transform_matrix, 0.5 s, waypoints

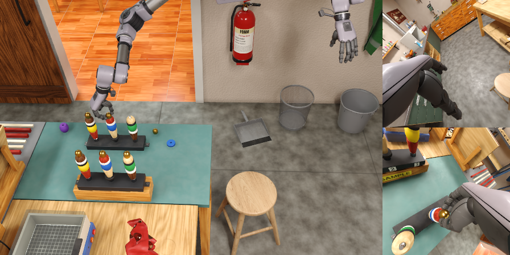R 342 -705 217, -6 31 -95, 20 -93 -32, 21, tips 14 28 124, 22 63 125, 5 64 125, -12 42 56, -28 40 52. L 417 341 433, 0 0 -100, -100 0 0, 96, tips 15 12 123, 26 -105 124, 5 -106 125, -16 -106 122, -40 -102 103. Base. Camera 1669 -507 1482, -67 10 -73, 19 98 -5
right matrix: 0.978 0.198 -0.064 0.342 0.208 -0.928 0.309 -0.705 0.001 -0.315 -0.949 0.217; gripper: 0.021; thumb: 0.014 0.028 0.124; index: 0.022 0.063 0.125; middle: 0.005 0.064 0.125; ring: -0.012 0.042 0.056; little: -0.028 0.040 0.052
left matrix: -0.001 -1.000 -0.001 0.417 -1.000 0.001 0.001 0.341 -0.001 0.001 -1.000 0.433; gripper: 0.096; thumb: 0.015 0.012 0.123; index: 0.026 -0.105 0.124; middle: 0.005 -0.106 0.125; ring: -0.016 -0.106 0.122; little: -0.040 -0.102 0.103
base: 0.000 0.000 0.000

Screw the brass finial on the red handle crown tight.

right matrix: 0.591 -0.766 0.252 0.340 -0.806 -0.562 0.183 -0.707 0.001 -0.311 -0.950 0.218; gripper: 0.006; thumb: 0.018 0.050 0.117; index: 0.021 0.055 0.122; middle: 0.005 0.054 0.121; little: -0.027 0.039 0.052
left matrix: -0.001 -1.000 0.000 0.418 -1.000 0.001 0.000 0.341 0.000 0.000 -1.000 0.433
base: 0.000 0.000 0.001
